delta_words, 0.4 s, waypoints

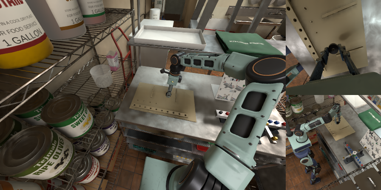R 196 583 539, -1 100 1, 31 -1 95, 38. Base. Camera 678, 0 75 66, 100 0 0

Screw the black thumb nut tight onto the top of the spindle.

R right 135 up 22 near 53 cw 3 close 38 B500500500
